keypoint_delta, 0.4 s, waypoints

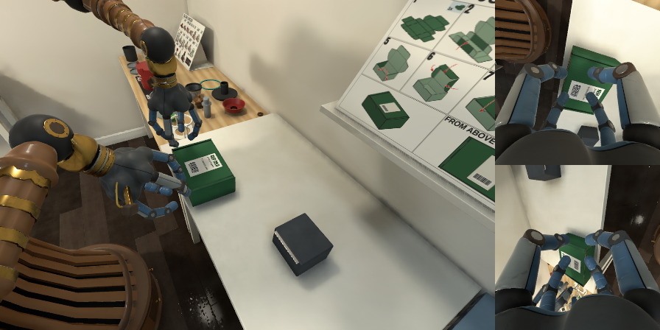R -169 470 383, 55 79 28, -82 44 38, 49, tips 0 -34 178, 34 0 179, 0 35 179, -34 0 179. L -217 486 639, 1 100 0, 3 0 100, 61, tips 0 40 179, 40 0 179, 0 -40 179, -40 0 179. Base. Camera 651, 2 70 72, 100 -3 0

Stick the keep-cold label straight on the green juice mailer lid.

R500500500497502502504498499t500500500i501500500m500499500r499500500 L434476577472501492524501509t500500500i501500500m500500500r500500500 B500500500
